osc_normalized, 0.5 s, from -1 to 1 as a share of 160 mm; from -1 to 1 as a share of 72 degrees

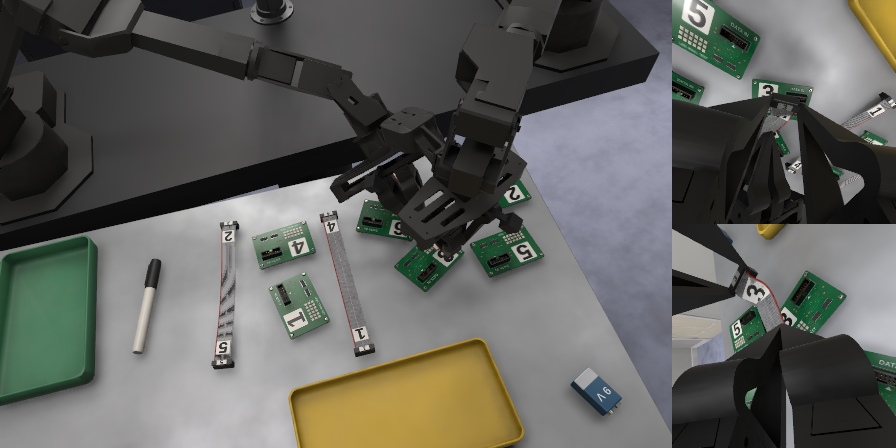R 410 81 52, 66 31 -68, -6 -88 -46, 0. L 464 97 80, -2 -5 -100, 39 -92 4, 24. Camera 762 -80 630, -55 8 -83, 27 96 -9

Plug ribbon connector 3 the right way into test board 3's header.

[0.085, 0.057, -0.180, -0.102, -0.054, 0.086, 1.00, -0.033, -0.152, -0.195, 0.017, 0.008, 0.091, 0.58]
